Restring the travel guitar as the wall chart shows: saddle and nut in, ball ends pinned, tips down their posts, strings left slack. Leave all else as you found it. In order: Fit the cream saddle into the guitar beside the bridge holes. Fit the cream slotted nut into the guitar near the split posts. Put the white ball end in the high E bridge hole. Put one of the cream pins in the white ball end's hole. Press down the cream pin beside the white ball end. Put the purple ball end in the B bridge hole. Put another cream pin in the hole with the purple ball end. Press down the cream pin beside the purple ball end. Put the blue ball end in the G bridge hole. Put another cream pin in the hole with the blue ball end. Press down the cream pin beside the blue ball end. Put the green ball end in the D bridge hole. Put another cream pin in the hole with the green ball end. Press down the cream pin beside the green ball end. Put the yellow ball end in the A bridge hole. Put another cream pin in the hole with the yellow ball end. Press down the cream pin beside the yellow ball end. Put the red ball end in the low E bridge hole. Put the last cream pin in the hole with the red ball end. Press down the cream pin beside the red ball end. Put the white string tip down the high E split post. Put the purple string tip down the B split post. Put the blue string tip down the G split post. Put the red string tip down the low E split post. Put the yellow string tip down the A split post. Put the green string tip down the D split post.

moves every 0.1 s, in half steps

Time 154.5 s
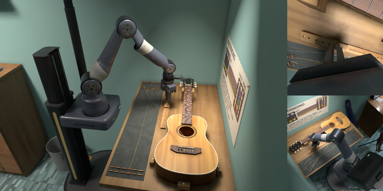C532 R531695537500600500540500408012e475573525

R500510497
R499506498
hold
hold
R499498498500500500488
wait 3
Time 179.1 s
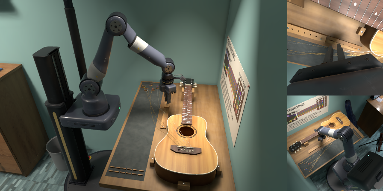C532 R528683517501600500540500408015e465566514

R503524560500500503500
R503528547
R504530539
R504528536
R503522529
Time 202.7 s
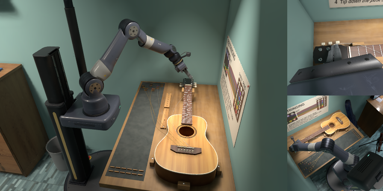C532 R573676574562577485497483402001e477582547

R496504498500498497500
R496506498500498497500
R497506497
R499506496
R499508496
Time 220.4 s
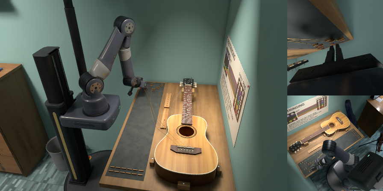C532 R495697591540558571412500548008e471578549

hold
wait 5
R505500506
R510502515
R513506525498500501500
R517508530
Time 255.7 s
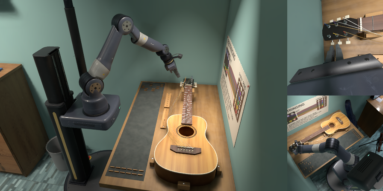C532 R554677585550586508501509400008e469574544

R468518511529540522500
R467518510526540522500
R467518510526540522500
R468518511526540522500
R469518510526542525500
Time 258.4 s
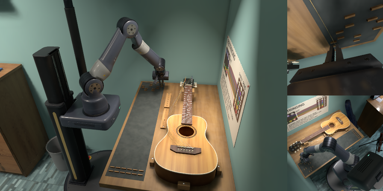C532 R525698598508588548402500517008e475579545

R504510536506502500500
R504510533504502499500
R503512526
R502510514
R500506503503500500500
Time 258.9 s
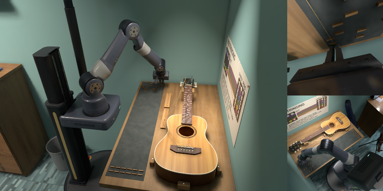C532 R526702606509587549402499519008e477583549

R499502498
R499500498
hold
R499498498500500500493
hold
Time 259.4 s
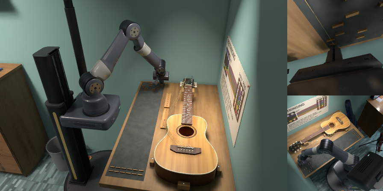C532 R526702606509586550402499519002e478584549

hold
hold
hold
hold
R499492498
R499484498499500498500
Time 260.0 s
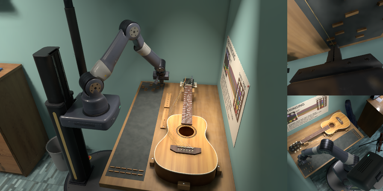C532 R526701606509586550402499519001e477583549

R500476497499496496500
R503470495498490491500
R511472485494478484500
R514478480491468476500
R519482479488462471500
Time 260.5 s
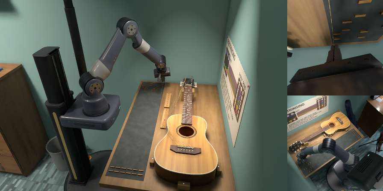C532 R529695603512587547401514499001e474579546

R522482479487460469500
R523484478487458469500
R523484481484458469500
R521484482484458469500
R521482485486458470500
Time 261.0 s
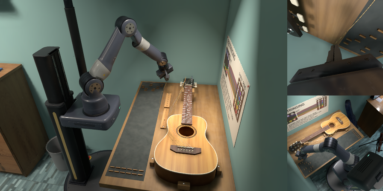C532 R535691599520588542415537462001e473577544

R523484483484458469500
R521484485483458470500
R521484488482458473500
R522482489481458471500
R521482490483458470500
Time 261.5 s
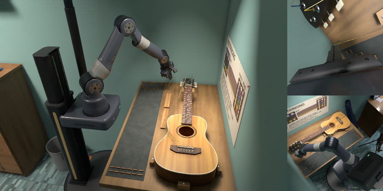C532 R542687595528588537451547427001e472576543

R521482490481458471500
R522484492480460473500
R522484495480460473500
R520484496480458473500
R520484496478458471500
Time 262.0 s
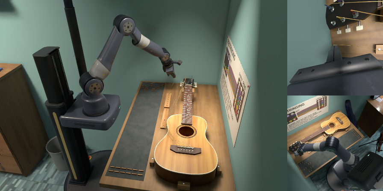C532 R548682594538586534502536407001e471575542

R520484496478460471500
R519484497478460474500
R520484499475460474500
R521484500475460474500
R520486502475460474500
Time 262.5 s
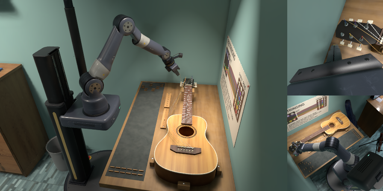C532 R554678594546583531541512409001e471575542

R521488500477462475500
R530490498480470480500
R537496495484478484500
R541504489492488491500
R538510489
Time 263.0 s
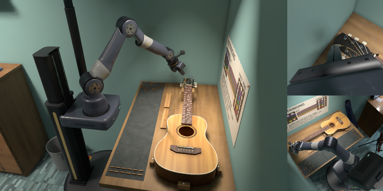C532 R564678593552580531562489423001e474578543

R526510491
R513506494
hold
hold
hold
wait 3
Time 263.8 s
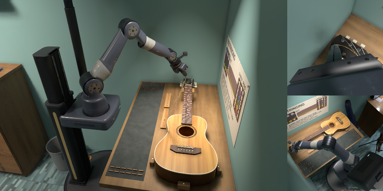C532 R567679592552580531562489422001e477580543

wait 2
R497502497500498500500
R497506497
R497508497
R497508497
R497508497
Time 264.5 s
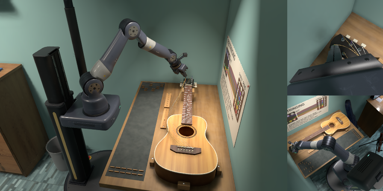C532 R567681592552580531563489423001e478581543

R497508497
hold
R497504497
R499504498500500500500
hold
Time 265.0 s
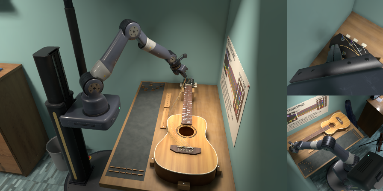C532 R567682592552579531563489423001e478581543

hold
R499498498
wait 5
R499500498
R499502498
R497506497
R497512497
R497514497
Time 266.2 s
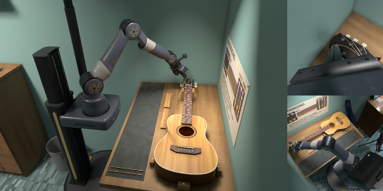C532 R567683592552579531563489423001e478581543

R497516497
R499518496
hold
R497508497500500500500
hold
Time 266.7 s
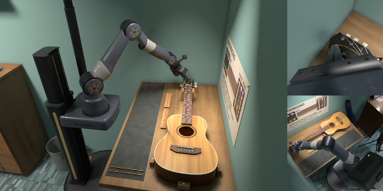C532 R567684591553579532563489423001e479582543

hold
R499498498500500500500
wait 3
R499498498500500500510
R499500498500500500508
hold
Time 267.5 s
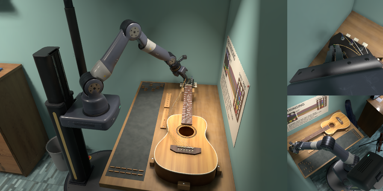C532 R567684591553578532562489423007e479582543

hold
R497496497
R493492495
R489484493500502503500
R480464488
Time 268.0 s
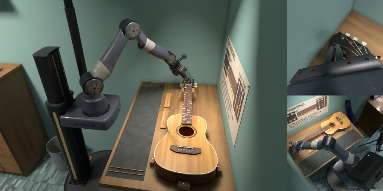C532 R565682591552579531562490422008e478581543

R469446482498504504523
R453436472499510508500
R439434465500516513500
R428434458499520517500
R424436457498520520500
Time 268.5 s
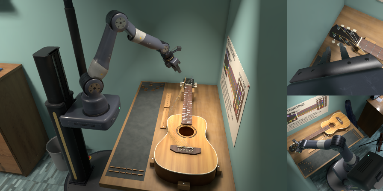C532 R550665582547585524552495415031e463568536

R426438458500520518500
R430442460499520517500
R446456470499516514500
R465472480501510510500
R484486490
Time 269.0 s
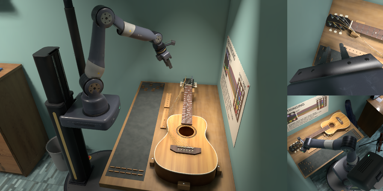C532 R536653574540590518540501408031e448560528

hold
R499500498498500501500
hold
hold
hold
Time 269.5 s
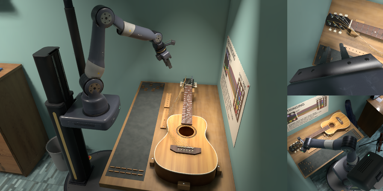C532 R536653574539590517540500408031e447559528

hold
hold
hold
hold
hold
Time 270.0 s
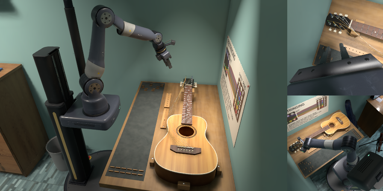C532 R536653574539590517540500408031e447559528

done
